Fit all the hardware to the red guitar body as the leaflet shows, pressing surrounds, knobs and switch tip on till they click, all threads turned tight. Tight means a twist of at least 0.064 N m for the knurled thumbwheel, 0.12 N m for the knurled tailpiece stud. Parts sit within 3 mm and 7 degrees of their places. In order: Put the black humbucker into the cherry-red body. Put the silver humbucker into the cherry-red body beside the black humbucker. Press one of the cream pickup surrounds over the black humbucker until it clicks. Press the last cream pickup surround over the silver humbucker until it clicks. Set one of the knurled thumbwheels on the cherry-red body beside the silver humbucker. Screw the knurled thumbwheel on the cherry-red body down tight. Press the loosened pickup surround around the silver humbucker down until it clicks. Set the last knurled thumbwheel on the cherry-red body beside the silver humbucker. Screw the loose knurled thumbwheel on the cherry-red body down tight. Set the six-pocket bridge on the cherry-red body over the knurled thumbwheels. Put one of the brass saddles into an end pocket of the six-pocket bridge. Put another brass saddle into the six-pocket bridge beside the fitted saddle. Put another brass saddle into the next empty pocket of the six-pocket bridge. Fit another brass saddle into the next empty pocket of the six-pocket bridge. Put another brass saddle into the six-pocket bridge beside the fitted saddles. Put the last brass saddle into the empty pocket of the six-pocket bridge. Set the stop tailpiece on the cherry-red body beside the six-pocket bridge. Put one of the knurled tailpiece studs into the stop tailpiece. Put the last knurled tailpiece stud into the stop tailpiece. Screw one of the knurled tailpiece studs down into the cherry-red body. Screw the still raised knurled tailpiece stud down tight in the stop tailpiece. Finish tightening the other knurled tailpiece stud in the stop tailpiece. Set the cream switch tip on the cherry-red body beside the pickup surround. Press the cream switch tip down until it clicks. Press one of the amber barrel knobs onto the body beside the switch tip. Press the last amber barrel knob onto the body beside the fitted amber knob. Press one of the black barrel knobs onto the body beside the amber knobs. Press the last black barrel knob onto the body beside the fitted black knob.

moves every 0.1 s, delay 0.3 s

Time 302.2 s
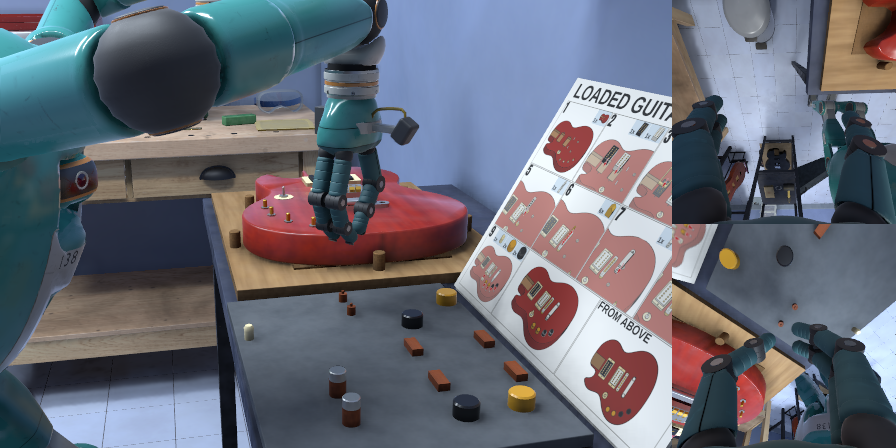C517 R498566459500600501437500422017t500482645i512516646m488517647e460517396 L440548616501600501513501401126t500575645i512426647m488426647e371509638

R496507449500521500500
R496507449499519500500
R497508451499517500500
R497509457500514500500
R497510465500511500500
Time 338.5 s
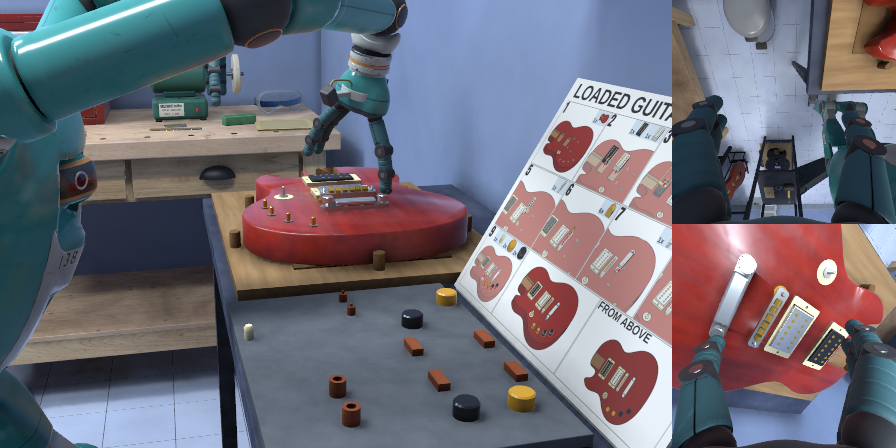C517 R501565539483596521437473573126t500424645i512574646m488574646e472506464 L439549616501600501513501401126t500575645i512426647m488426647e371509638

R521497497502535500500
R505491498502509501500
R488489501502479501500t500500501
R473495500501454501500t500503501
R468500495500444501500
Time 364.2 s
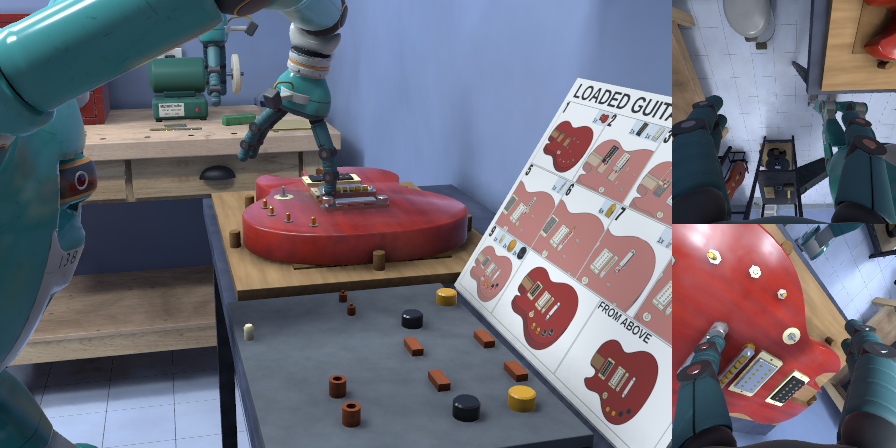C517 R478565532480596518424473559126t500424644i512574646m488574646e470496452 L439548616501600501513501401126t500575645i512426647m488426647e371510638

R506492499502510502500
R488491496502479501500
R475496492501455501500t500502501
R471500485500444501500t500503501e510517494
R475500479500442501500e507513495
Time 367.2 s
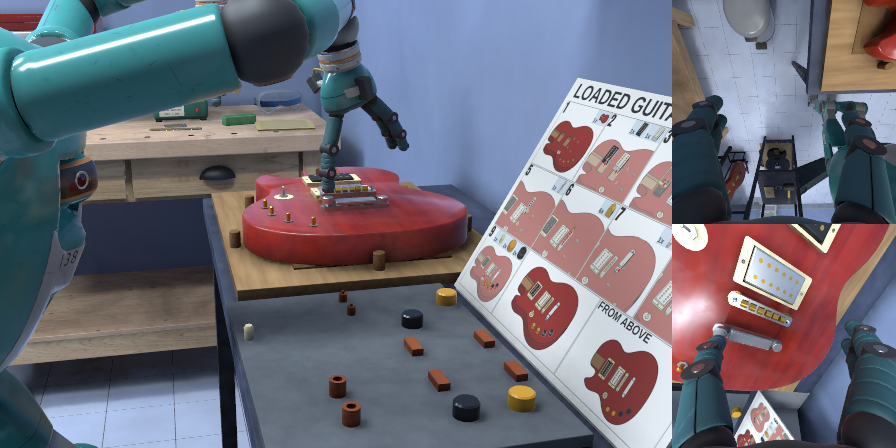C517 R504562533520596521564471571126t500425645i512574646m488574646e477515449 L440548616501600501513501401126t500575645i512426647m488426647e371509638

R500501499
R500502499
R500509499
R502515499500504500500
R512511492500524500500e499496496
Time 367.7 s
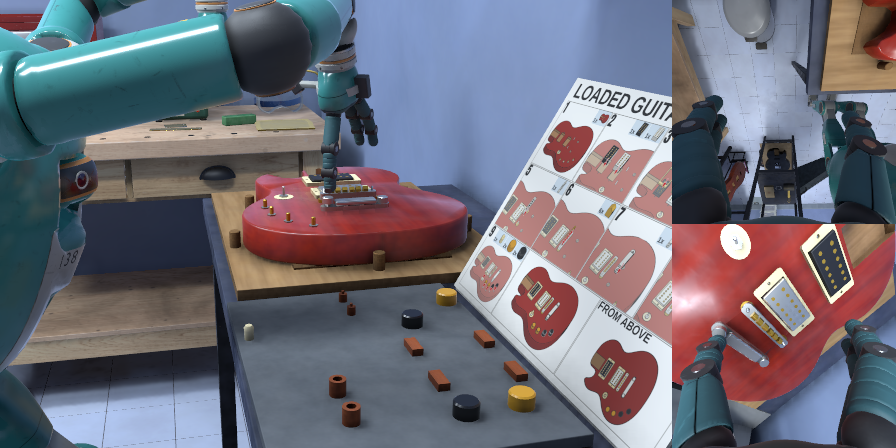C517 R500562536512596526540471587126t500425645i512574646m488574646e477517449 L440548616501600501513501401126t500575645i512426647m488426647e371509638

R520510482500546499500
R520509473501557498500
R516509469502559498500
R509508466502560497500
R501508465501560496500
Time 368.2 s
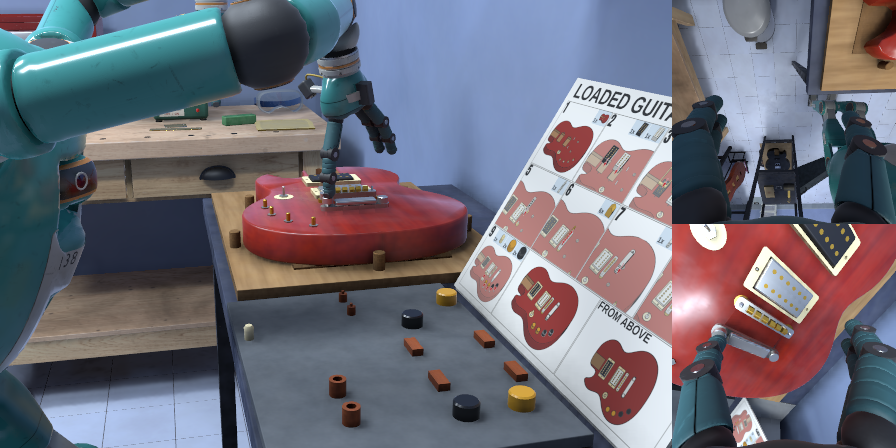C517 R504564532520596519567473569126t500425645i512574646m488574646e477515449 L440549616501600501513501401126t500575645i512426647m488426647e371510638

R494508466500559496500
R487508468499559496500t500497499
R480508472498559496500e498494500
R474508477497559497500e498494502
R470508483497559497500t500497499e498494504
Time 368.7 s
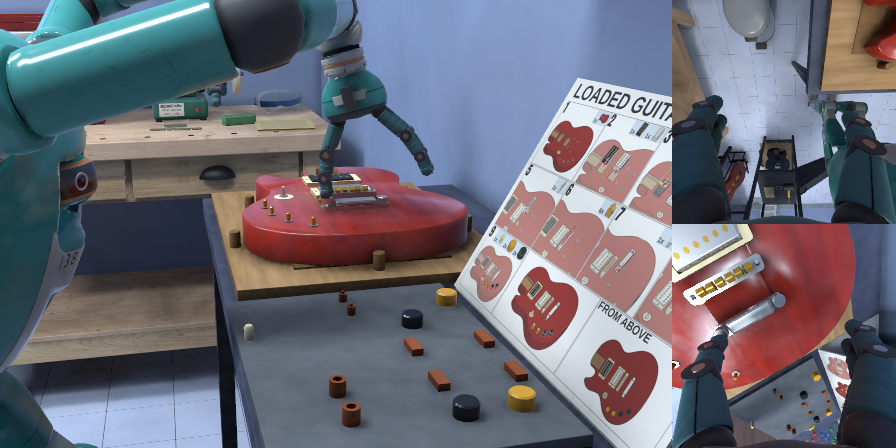C517 R508565514525597492592474471126t500427646i512574646m488574646e476511447 L440548616501600501513501401126t500575645i512426647m488426647e371510638

R467507490496559497500t500496499e496489506
R467508497496558498500e496489509
R466508505496559499500e497493509
R468508512497559500500e499498508
R472508519497559501500e499498510
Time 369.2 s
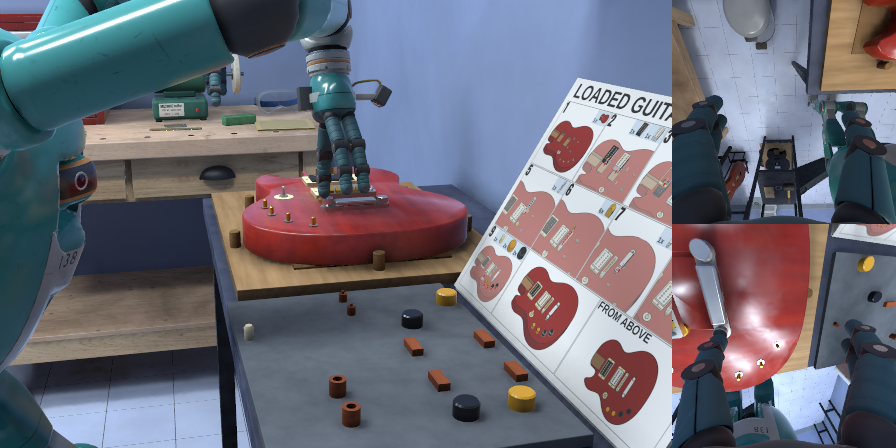C517 R493565503504597475516474405126t500426646i512574646m488574646e474506446 L440548616501600501513501401126t500575645i512426647m488426647e371510638

R477508525497559502500t500496498e499497513
R483508529497558502500e500500512
R490507531498557503500e501503508
R497507532499557503500
R505507532499558503500
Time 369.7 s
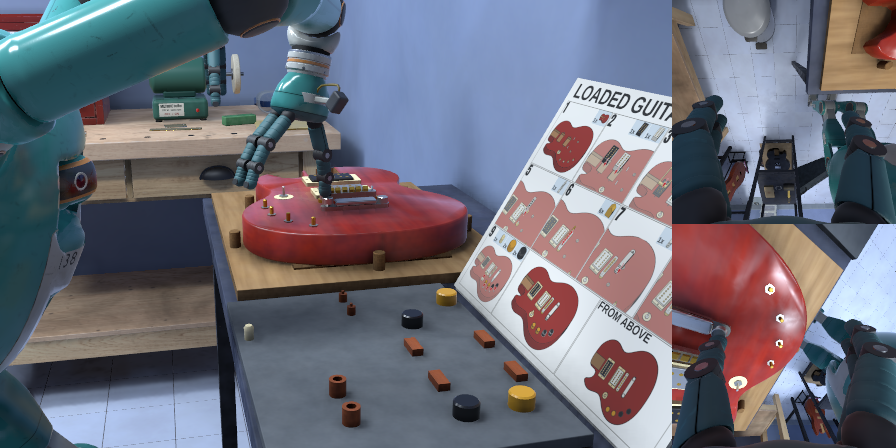C517 R477565511479597485423475442126t500425646i512574646m488574646e472502448 L439548616501600501513501401126t500575645i512426647m488426647e371510638

R512507531500559503500
R519507528500559503500t500498499
R525507523501559503500
R529507517502559502500e493487504
R531506510502557501500t500499499
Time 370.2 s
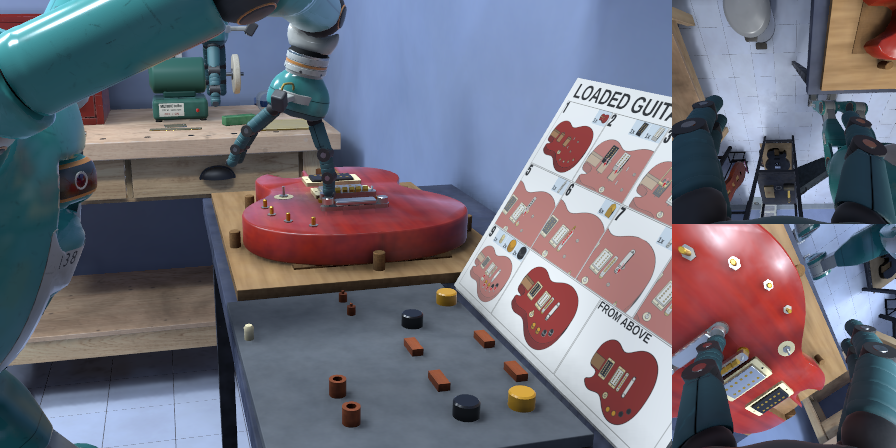C517 R476565529477596512412474539126t500424645i512574646m488574646e471499451 L439548616501600501513501401126t500575645i512426647m488426647e371510638

R522499503502538502500
R507492499502512502500
R489490497502481501500t500499500
R475495492501456501500t500501501
R471500486500445502500t500502501
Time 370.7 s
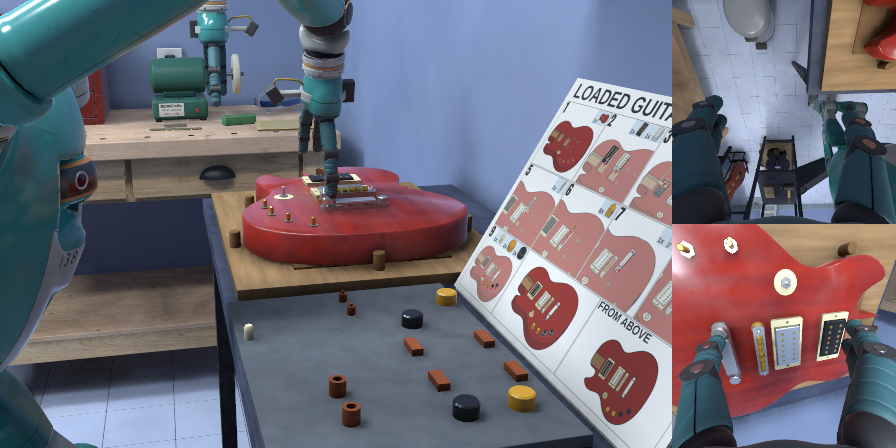C517 R489565538495596527482473595126t500424645i512574646m488574646e466491455 L440549616501600501513501401126t500575645i512426647m488426647e371510638

R475500480500442502500
R480500474500442501500
R485500470500442501500
R491500469499443501500e503507498
R499500469499444501500e500501499
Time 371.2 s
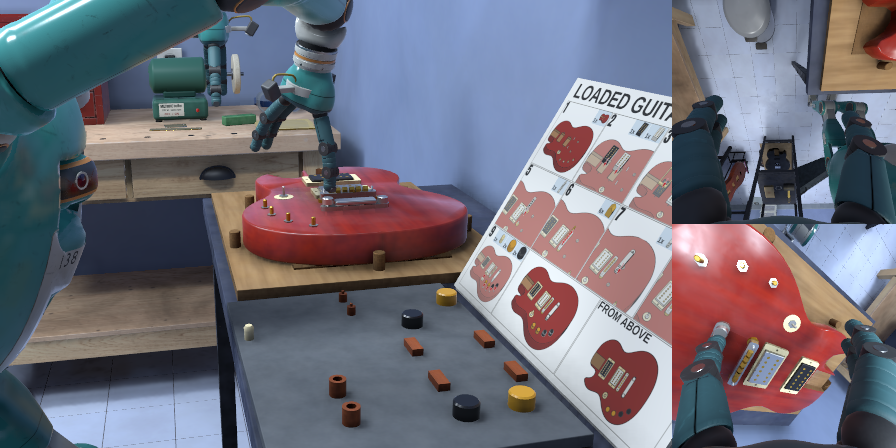C517 R478562532477596517423471557126t500425645i512574646m488574646e470497451 L440548616501600501513501401126t500575645i512426647m488426647e371510638

R506500469499443501500e501502500
R514500470499442501500e502505499
R520500473499442501500e502505498
R525500478499442501500
R528500484500442501500
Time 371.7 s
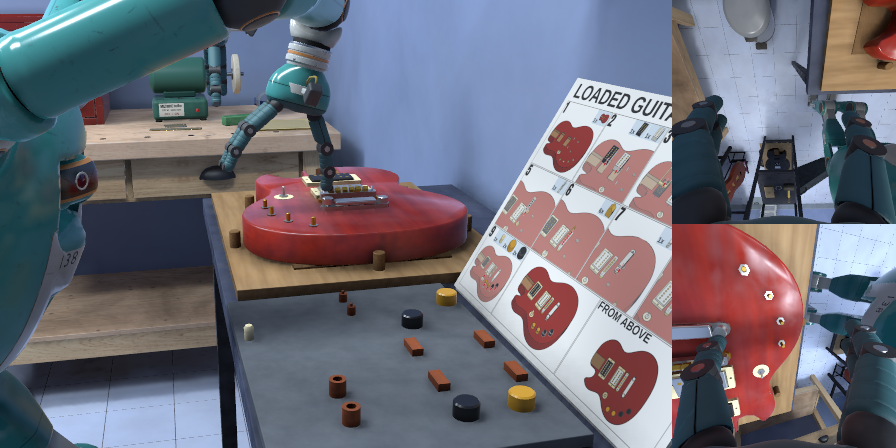C517 R475562514474596488413471460126t500425645i512574646m488574646e472501449 L440548616501600501513501401126t500575645i512426647m488426647e371510638

R531501491500442501500
R533499498499442501500e501503499
R533500505499442501500e501503499
R531500512500441500500e501502499
R528500519500441500500
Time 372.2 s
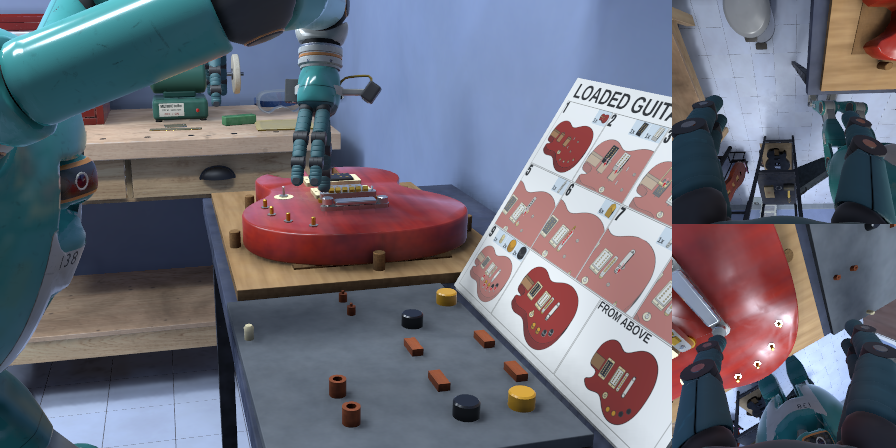C517 R490562503499596472495472404126t500425645i512574646m488574646e473504448 L440548616501600501513501401126t500575645i512426647m488426647e371510638

R523500524500442501500
R517501529500442501500
R510501532500441500500
R503500533500441500500
R496501533500442501500
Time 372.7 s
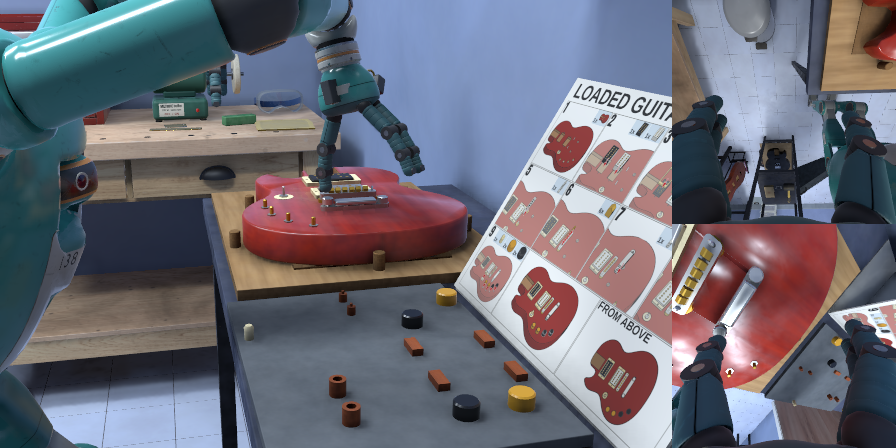C517 R506562511525596486583471452126t500425645i512574646m488574646e474507448 L440548616501600501513501401126t500575645i512426647m488426647e371510638

R489501531500442501500
R482501529500441501500
R478501524500443500500
R484501514500462500500
R493500505500484500500
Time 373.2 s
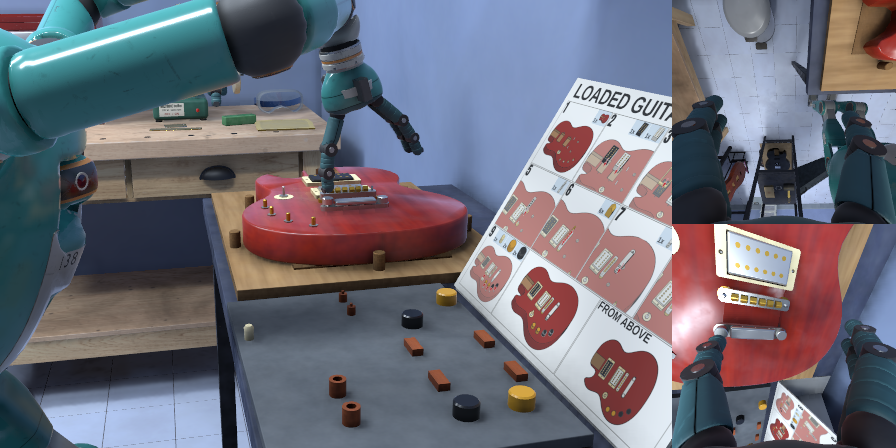C517 R507562529524596516581471551126t500425645i512574646m488574646e476513448 L440548616501600501513501401126t500575645i512426647m488426647e371510638

hold
hold
R500509499
R502516498500505500500
R512513491500525500500
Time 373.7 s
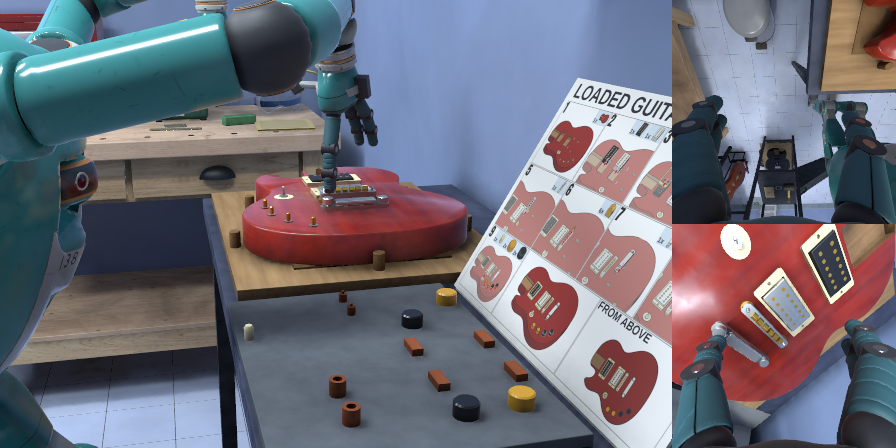C517 R500562536512596527539471587126t500425645i512574646m488574646e477517449 L440548616501600501513501401126t500575645i512426647m488426647e371510638

R520510482500546500500
R520510474501556499500
R515508469502559497500t500499500
R509509466501560497500
R502509465501560497500
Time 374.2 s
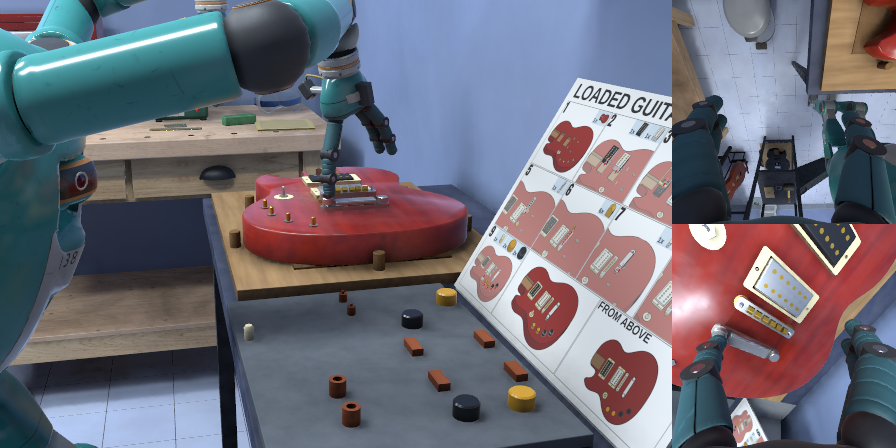C517 R504565532519596519568473568126t500426646i512574646m488574646e477516449 L440548616501600501513501401126t500575645i512426647m488426647e371510638

R494508466500559496500t500497499e498492497
R486508468499559496500
R480508472498559496500
R474508476498559497500t500496499
R470508483497559497500e496488504
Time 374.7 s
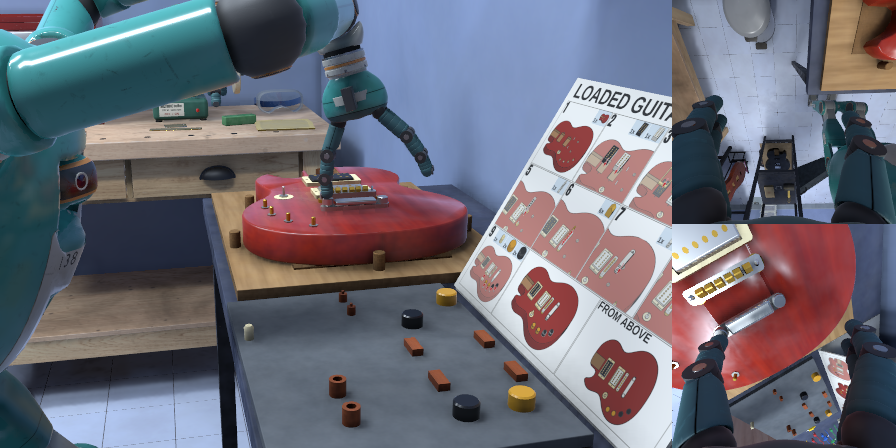C517 R508565514525597492592474471126t500427646i512574646m488574646e476511447 L440548616501600501513501401126t500575645i512426647m488426647e371510638

R467508490496559498500e495485508
R466508498496559499500t500496498e497492508
R466508505496558499500e499498508
R468508512496558500500e499498509
R472508519496559501500t500496498e499498511
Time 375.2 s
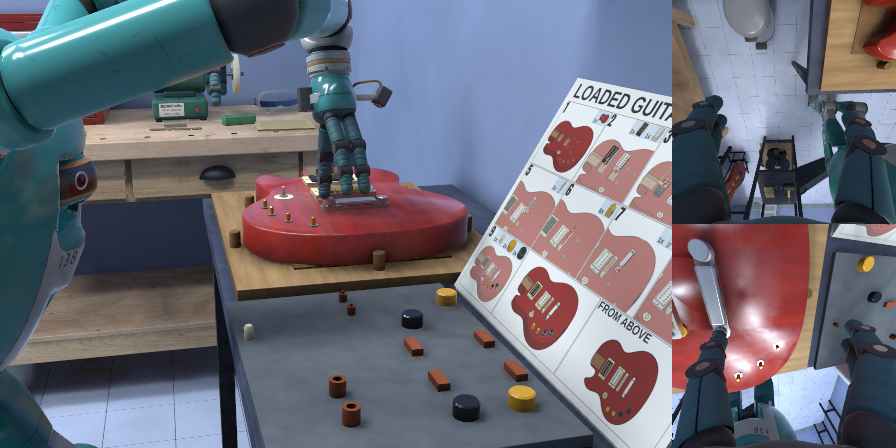C517 R494565503504597475516474405126t500426647i512574646m488574646e474506446 L440548616501600501513501401126t500575645i512426647m488426647e371510638

R477508524497559502500t500496498e499497512
R483508529497559502500e499498511
R490507531498558503500t500496498e501503508
R497507532499557503500e502505507
R504507532499557503500e500501506
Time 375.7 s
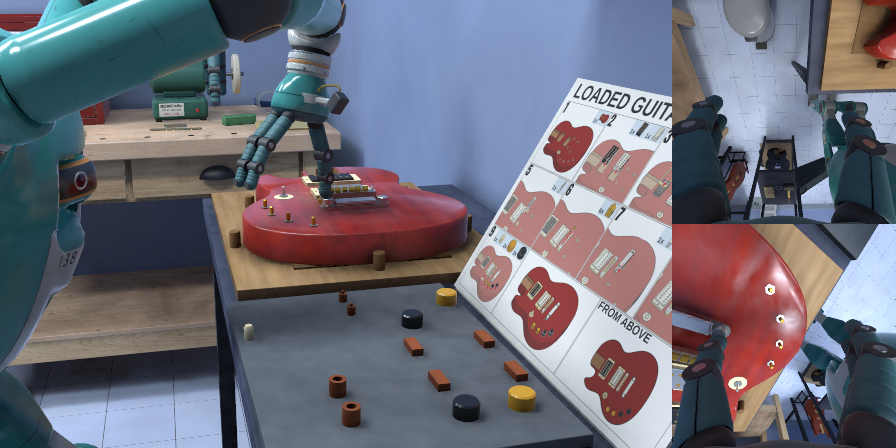C517 R477565511479597485423474441126t500425646i512574646m488574646e473503448 L439548616501600501513501401126t500575645i512426647m488426647e371510638

R511508531499558503500e498496507
R518507528500559503500
R525507523501560502500
R529507517502559502500
R532506510502557502500t500498500
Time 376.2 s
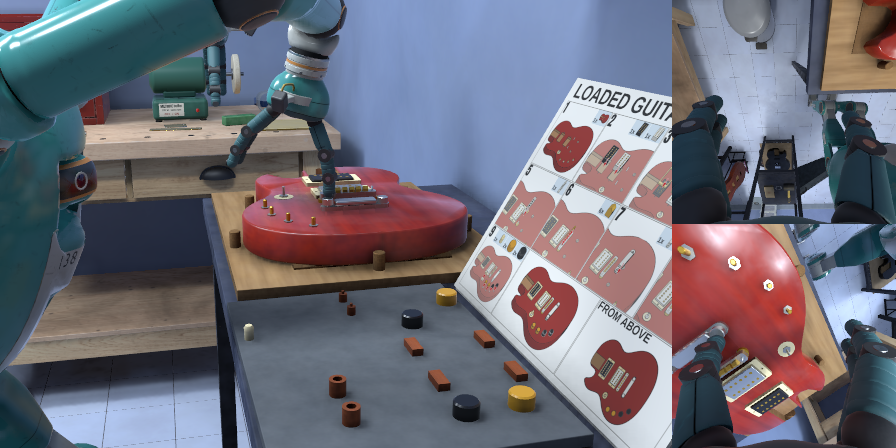C517 R476565529476596512412473539126t500424645i512574646m488574646e471500451 L439548616501600501513501401126t500575645i512426647m488426647e371510638

R522499503502538502500t500499500
R507491499502512501500
R489489497502481501500
R475494492501456502500t500501500
R471500486500445502500t500502501
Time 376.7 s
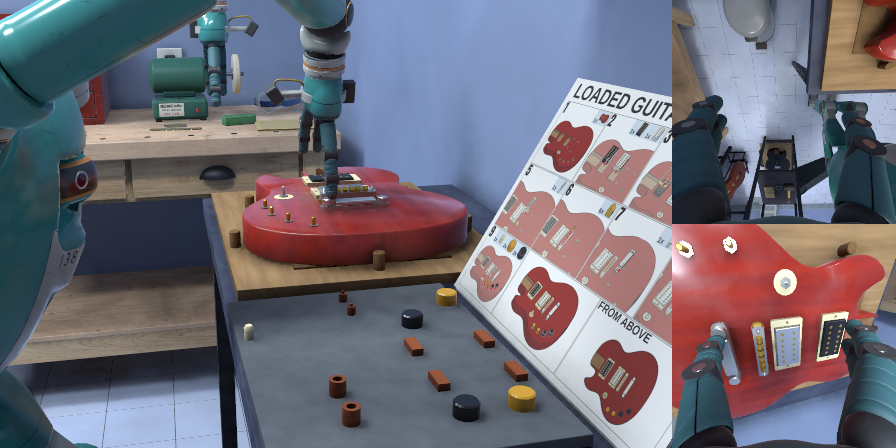C517 R489565538495596527482473595126t500423645i512574646m488574646e468493454 L440549616501600501513501401126t500575645i512426647m488426647e371509638

R475501479500442501500
R479500474500442501500e506512497
R485500470500442501500e504508499
R492500469499442501500e503507500
R499500468499442501500e502505500
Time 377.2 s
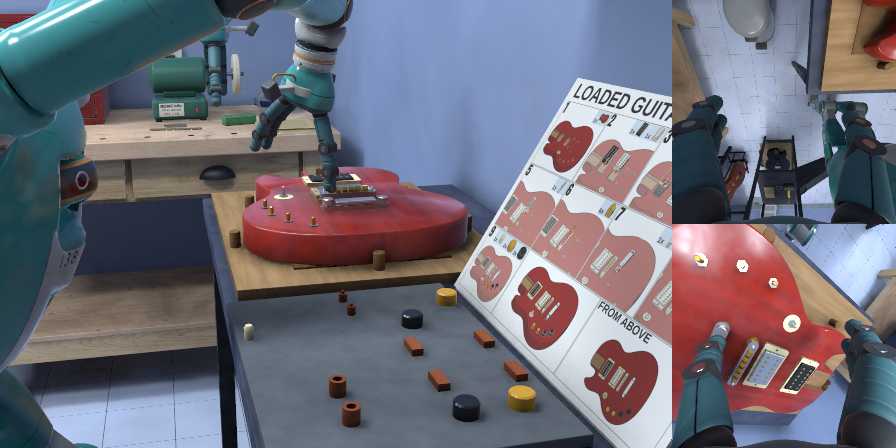C517 R478562531477596517423471557126t500424645i512574646m488574646e471499451 L440548616501600501513501401126t500575645i512426647m488426647e371509638

R507500468499442501500e502505498
R514500470499441501500e502505498
R520500474499442501500e502505499
R525500479499442501500e502505499
R529499485499442501500e502505499
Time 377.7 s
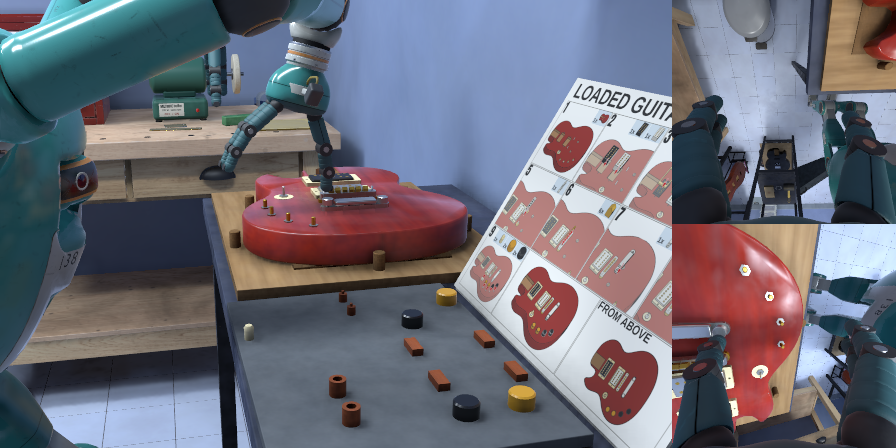C517 R475562513474596488414471458126t500425646i512574646m488574646e473502449 L440548616501600501513501401126t500575645i512426647m488426647e371510638

R532500491500442501500e502504499
R533501498500442501500e500500498
R533500505499441501500e497493499
R531500513499441501500e498495501
R527500519500442500500
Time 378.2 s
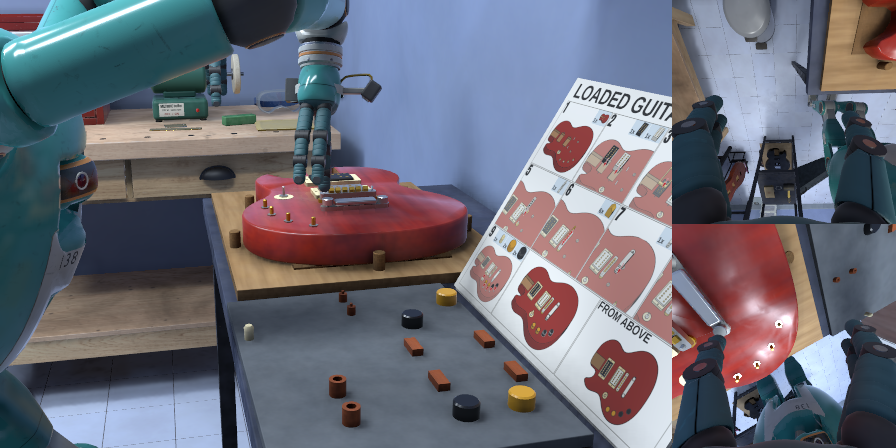C517 R490562503499596471497471404126t500425646i512574646m488574646e474505448 L440548616501600501513501401126t500575645i512426647m488426647e371510638

R522501524500442501500
R517501528500442501500
R510501533500441501500
R502501534500441501500
R495500533500442500500
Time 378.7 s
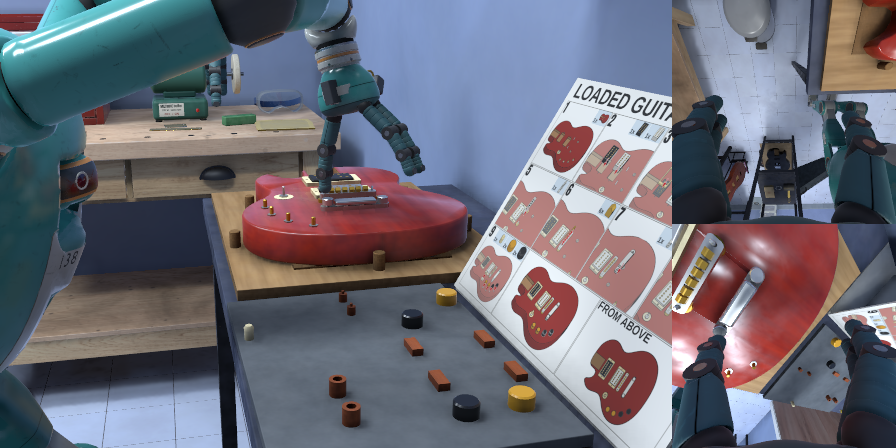C517 R506562511525596486584471454126t500425646i512574646m488574646e474505448 L440548616501600501513501401126t500575645i512426647m488426647e371510638

R489501531500442501500
R481501529500441501500
R478501523500444501500
R484500512500464500500
R494500504501486500500
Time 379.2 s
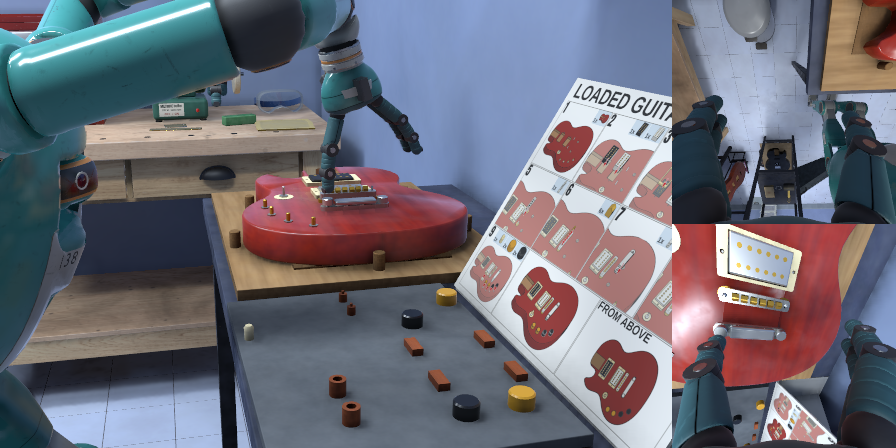C517 R506562529524596516580471553126t500425646i512574646m488574646e476511448 L440548616501600501513501401126t500575645i512426647m488426647e371510638

hold
hold
R500509499
R502517498500505500500
R512514491499525500500
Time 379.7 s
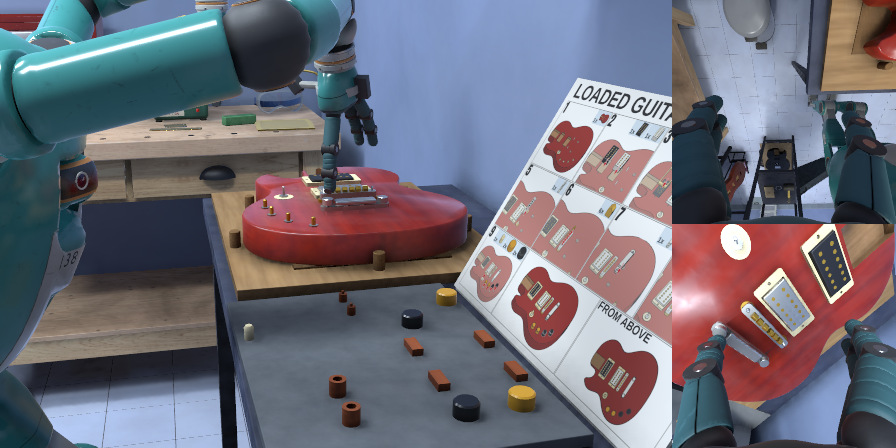C517 R500562536512595527540470587126t500425646i512574646m488574646e477516449 L440548616501600501513501401126t500575645i512426647m488426647e371510638

R520511481500546500500t500501500
R520509474501556498500
R515509469501559497500
R510505467502559496500
R503506465501559497500e497490494
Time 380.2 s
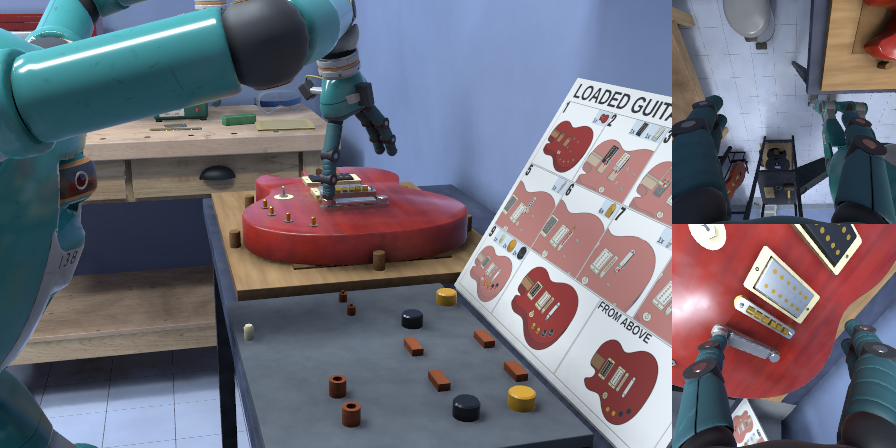C517 R504565532519596520568472568126t500425646i512574646m488574646e477515449 L440548616501600501513501401126t500575645i512426647m488426647e371510638

R495506466500559497500
R487506468499559497500
R481506471499559497500
R475505475498559497500t500499500
R470505482497559497500e498494504
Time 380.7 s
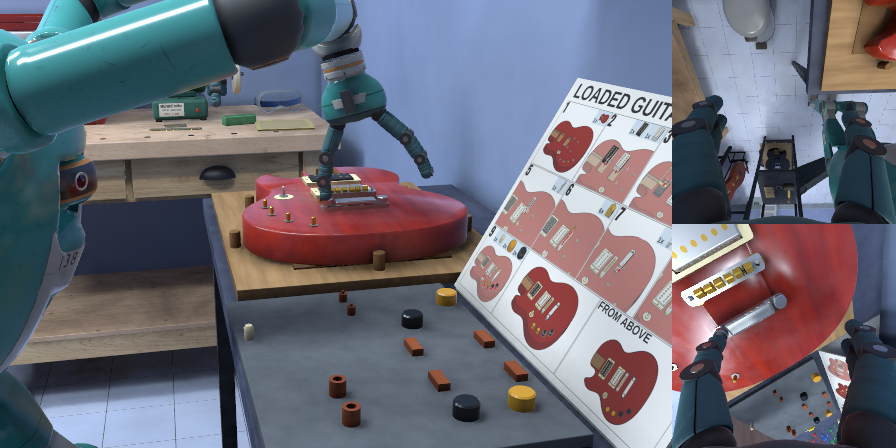C517 R508566515525596492592473471126t500425645i512574646m488574646e475510448 L440549616501600501513501401126t500575645i512426647m488426647e371510638

R467506489497559498500
R465506497497559499500
R466506503497558500500
R467506511497558500500e499497508
R470506518497558500500e498495508
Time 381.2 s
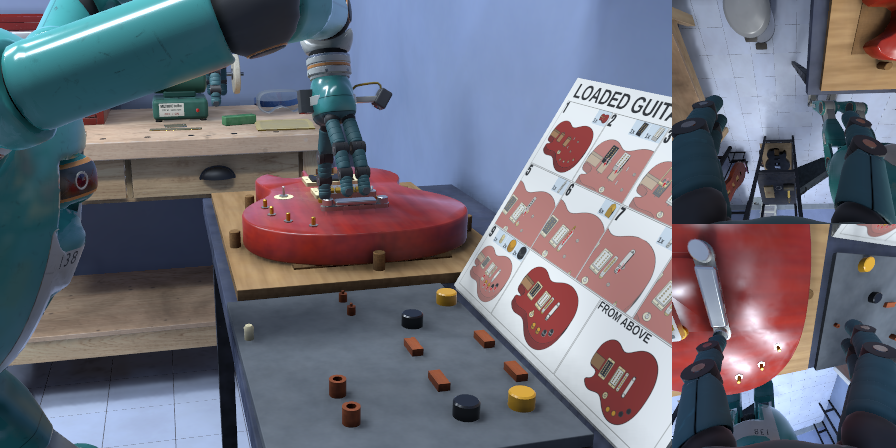C517 R494566503505596474516474405126t500425646i512574646m488574646e474507447 L440548616501600501513501401126t500575645i512426647m488426647e371509638

R475506524497558501500e499498509
R481506528498558502500e499498508
R488506532499559502500e499497509
R496505534499559503500e498496508
R503505534500558503500
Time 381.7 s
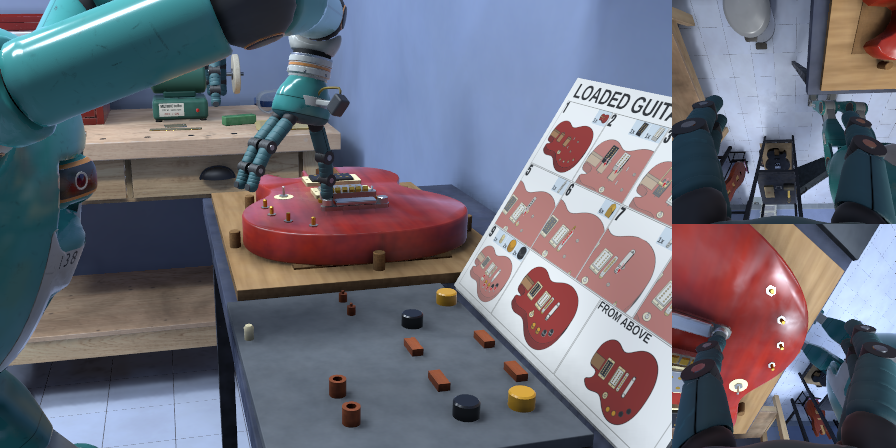C517 R477566511479597485423474442126t500424645i512574646m488574646e474505448 L440548616501600501513501401126t500575645i512426647m488426647e371510638

R510506532500558502500
R518506529500559502500t500501501
R524506525501559502500
R529505519502559501500
R530503511503555501500
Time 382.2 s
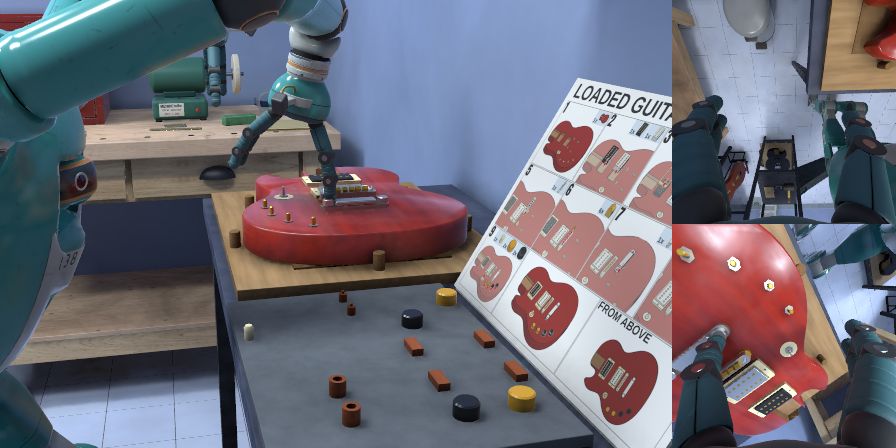C517 R476566529476596512413473541126t500424645i512574646m488574646e471500451 L440548616501600501513501401126t500575645i512426647m488426647e371510638

R520496505503534501500t500502500
R505489501502508501500
R488490498501478501500
R475495491501454501500t500499500e507511492
R471499485500444502500
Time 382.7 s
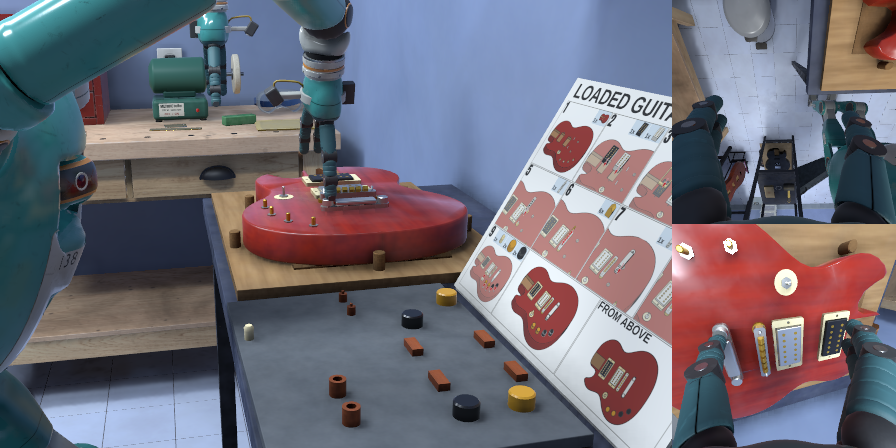C517 R489565538496596527483472595126t500425646i512574646m488574646e467493454 L440549616501600501513501401126t500575645i512426647m488426647e371510638

R475499479500442502500t500499500
R480501474500442501500
R486500469500441501500
R492500468499441501500
R500500468499442501500
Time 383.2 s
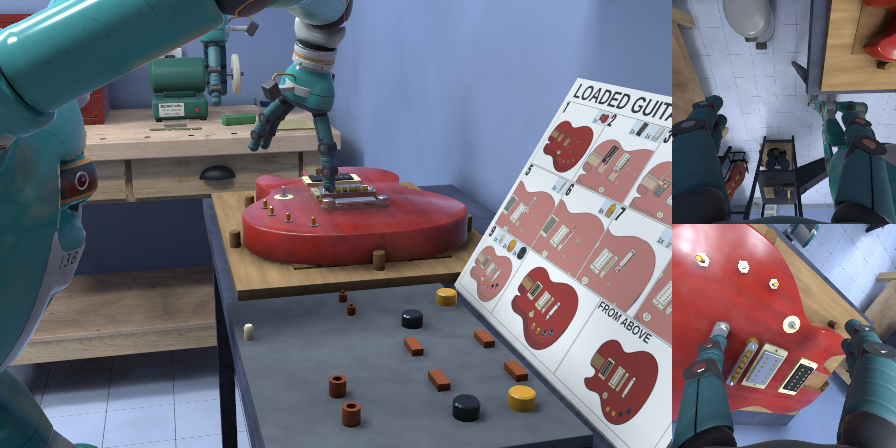C517 R478562531476596517422471556126t500425646i512574646m488574646e471498451 L440548616501600501513501401126t500575645i512426647m488426647e371510638

R507500469499442501500e502505499
R514500470499442501500e501503498
R521499474499442501500e502505499
R526500479499442501500e502506497
R530500485500442501500e501502499
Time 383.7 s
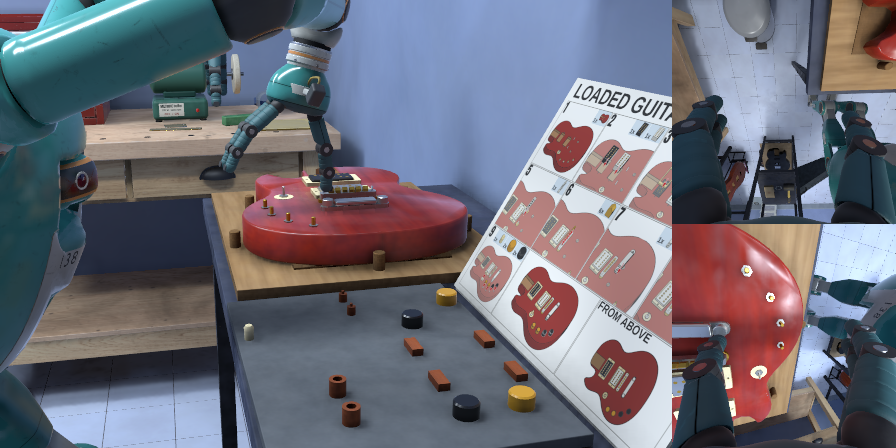C517 R475562513474596487415471456126t500425646i512574646m488574646e473504449 L440548616501600501513501401126t500575645i512426647m488426647e371509638

R532501492500442501500
R533499500499441500500e499497501
R533499507499441500500e497493499
R530500513500442501500e499497499
R527501519500442501500
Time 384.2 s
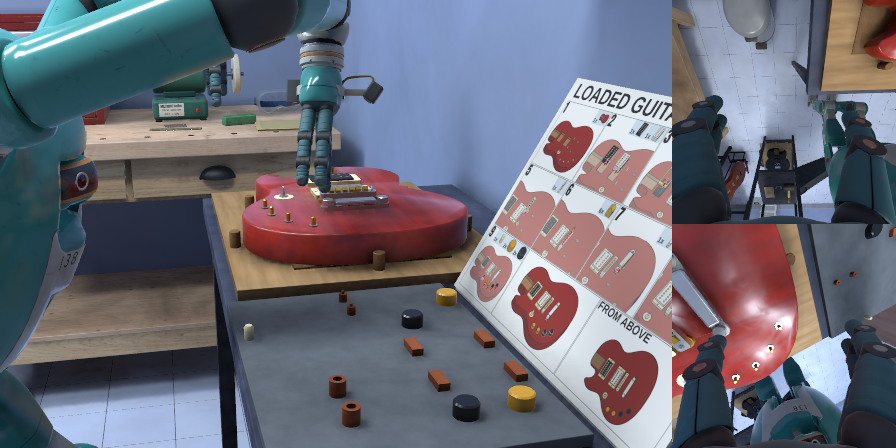C517 R491563503499596471499471404126t500425646i512574646m488574646e474506448 L440549616501600501513501401126t500575645i512426647m488426647e371510638

R522501525500442501500
R516501529500442501500
R509500533500441500500
R501500534500441500500
R494501533500442501500
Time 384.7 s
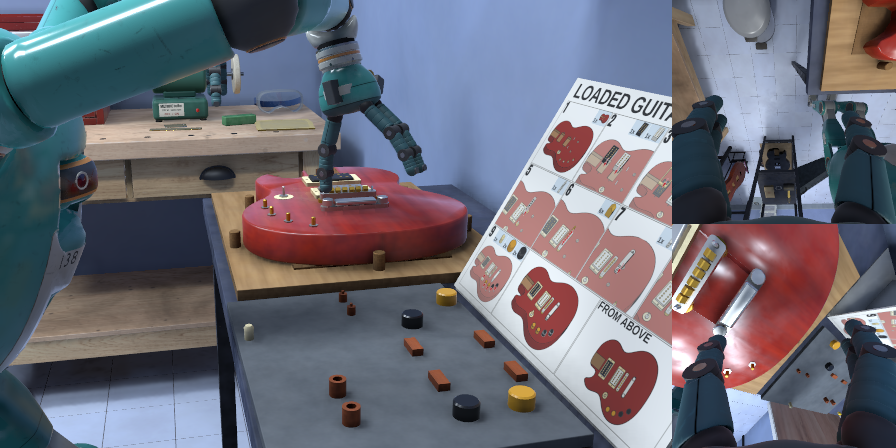C517 R507562511525596486585471455126t500425646i512574646m488574646e474506448 L440548616501600501513501401126t500575645i512426647m488426647e371510638

R488501531500442501500
R482501527500442501500
R478501522500445501500
R485501512500466500500
R494500504500488500500
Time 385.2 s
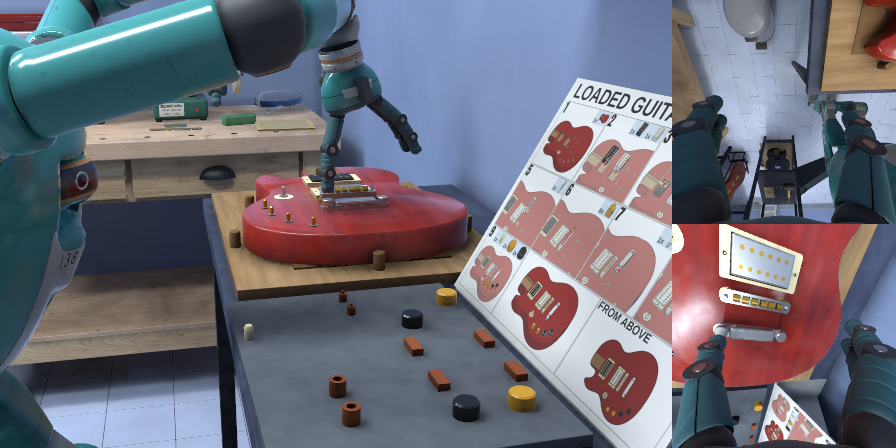C517 R506562530524596517578471555126t500425646i512574646m488574646e476512448 L440548616501600501513501401126t500575645i512426647m488426647e371510638

R499500500500498500500
hold
R500502500
R500510500
R502517498500504500500
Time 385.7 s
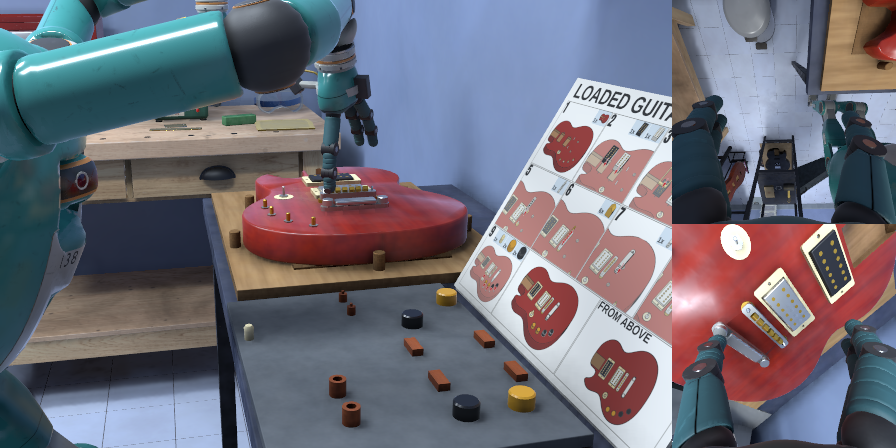C517 R500562536512596526540471587126t500425646i512574646m488574646e477516449 L440548616501600501513501401126t500575645i512426647m488426647e371510638

R512513491500524500500
R520510481500546500500
R520509474501557498500
R515509469502559497500t500499499
R509509466502559497500
